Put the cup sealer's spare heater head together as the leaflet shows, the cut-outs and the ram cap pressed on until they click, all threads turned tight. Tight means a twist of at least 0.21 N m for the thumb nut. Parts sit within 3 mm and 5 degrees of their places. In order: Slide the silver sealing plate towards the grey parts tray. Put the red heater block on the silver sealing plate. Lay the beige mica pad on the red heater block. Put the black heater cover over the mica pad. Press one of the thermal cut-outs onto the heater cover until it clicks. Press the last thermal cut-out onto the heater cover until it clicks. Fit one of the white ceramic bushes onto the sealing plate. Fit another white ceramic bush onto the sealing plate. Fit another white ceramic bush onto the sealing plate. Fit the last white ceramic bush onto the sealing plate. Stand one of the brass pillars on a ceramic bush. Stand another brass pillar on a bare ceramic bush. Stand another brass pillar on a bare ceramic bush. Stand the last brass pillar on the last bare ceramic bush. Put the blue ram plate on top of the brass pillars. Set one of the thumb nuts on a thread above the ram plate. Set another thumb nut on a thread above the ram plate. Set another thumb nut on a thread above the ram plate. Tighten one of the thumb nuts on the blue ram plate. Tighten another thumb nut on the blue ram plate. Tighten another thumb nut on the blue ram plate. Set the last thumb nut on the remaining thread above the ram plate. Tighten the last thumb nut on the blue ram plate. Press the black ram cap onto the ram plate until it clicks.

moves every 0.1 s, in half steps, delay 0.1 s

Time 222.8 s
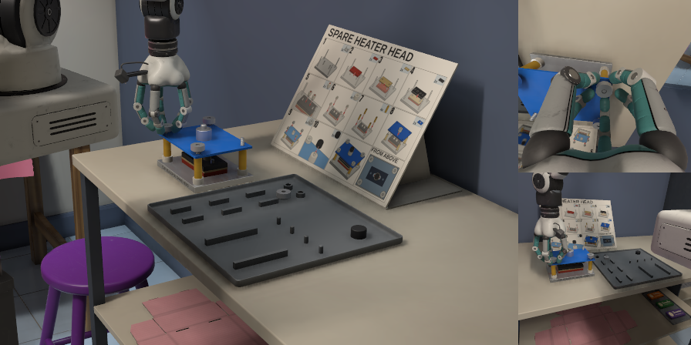C520 R451633679500600500508500600035t500474647i524492647m515521647r485521646l476492647e432493614

R500498496502390500500
R500498496502392500500
R500498498500392500500
R500498498500392500500
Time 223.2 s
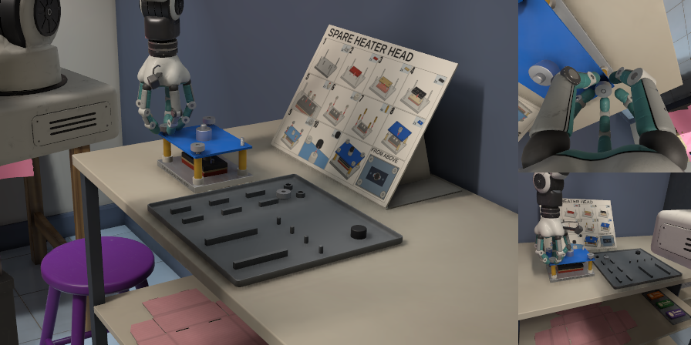C520 R451633679500600500433500574035t500474647i524492647m515521647r485521646l476492647e432493614

R500498498500392500500
R500496496500392498500
R500498496500392498500
R500498498500392500500
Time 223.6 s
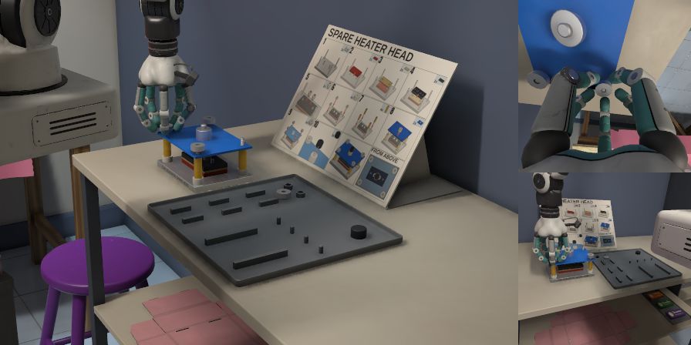C520 R451633679500600500400500504035t500474647i524492647m515521647r485521646l476492647e432493614

R500498498500392500500
R500498498500392500500
R500498496500392500500
R500498496500400500500
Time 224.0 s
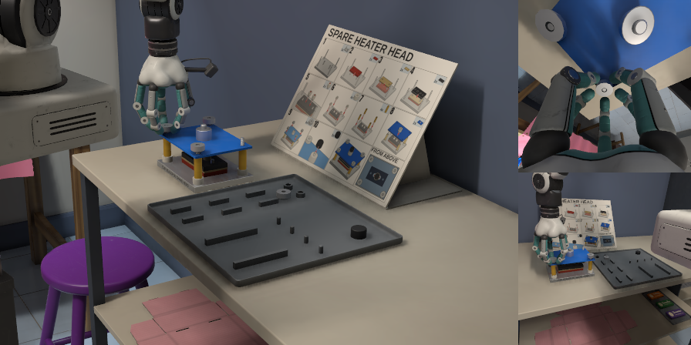C520 R451633679500600500428500431035t500474647i524492647m515521647r485521646l476492647e432493614

R500496498502436500500
hold
R500498498500496500500
hold
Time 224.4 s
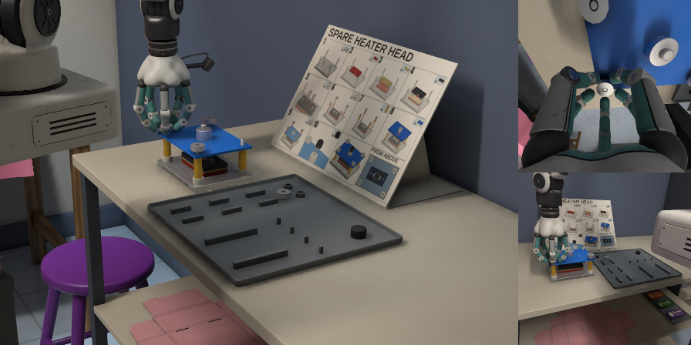C520 R451633679500600500451500413035t500474647i524492647m515521647r485521646l476492647e432493614

hold
R500498496500502500500t500502500i497501500m498498500r500499501l502500500
R500498496500508500500t500505500i494502500m497495500r502497501l505501500
R500498496500524500500t500505500m496495499r504494500
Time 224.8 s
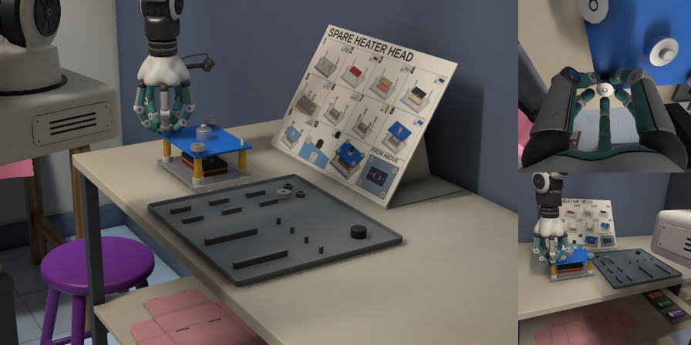C520 R451633679500600500449500414032t500476647i522493647m514519647r485520647l477492647e432493614

R500496498502546500500t500505500i494502500m496495500r503495500l505502500
R500498498502574500500i499500499m497495500r503495500l505502500
R500498496500596500500t500500499m499500500r503496500l505502500
R500498496500606502500t500504498i492503496m496495496r503496497l506501497
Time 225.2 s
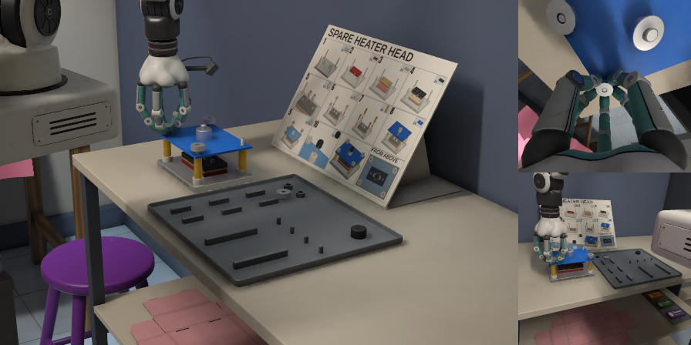C520 R451633679500600500413500450024t500479647i520493647m512516648r489515647l481494648e432493614

R500500496500608502500t500509496i486505494m492491493r506492494l511503493
R500500496500610500500t500513494i483506491m489487490r508489491l516504490
R500498496500610500500m490488492
R498498496500608500500i485504492m491487492
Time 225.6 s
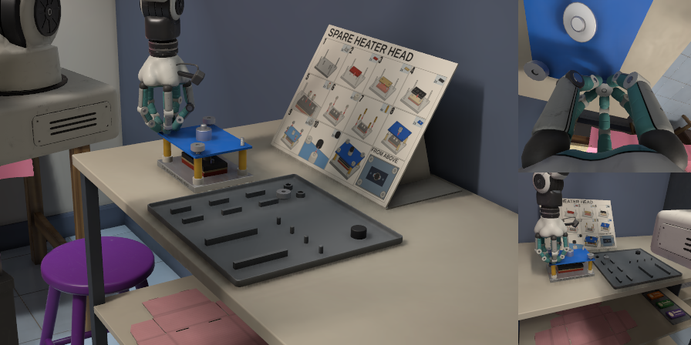C520 R451633679500600500404500528021t500481646i518495646m511515646r489514646l481494647e432493614

R498496496500608500500l516503491
R498496496500608500500
R498498496500608502500
R498496496500608502500
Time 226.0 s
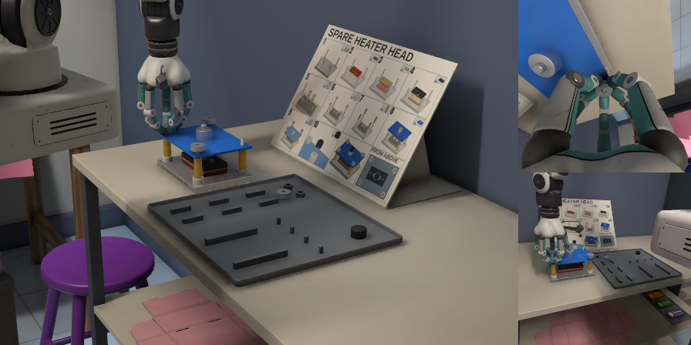C520 R451633679500600500453500588021t500481646i517495646m511515646r489514646l481494647e432493614

R498496496500610500500
R498498496500610500500i486502493
R498498496500608500500
R498496496500608502500
